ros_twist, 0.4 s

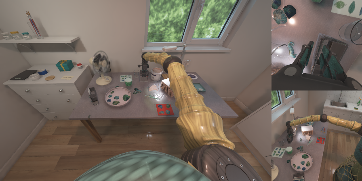R 992 -532 869, 1 1 -100, 92 -40 0, 30. Base. Head -24 42. Camera 127 -35 1488, 68 -30 -67, -41 -91 0

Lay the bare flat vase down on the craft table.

twist: {linear: {x: 0.002, y: 0.000, z: 0.002}, angular: {x: 0.00, y: 0.00, z: 0.00}}
gripper: {position: 0.000}
cmd_vel: {linear: {x: 0.000, y: 0.000}, angular: {z: 0.000}}
head: {pan: 0.00, tilt: 0.00}
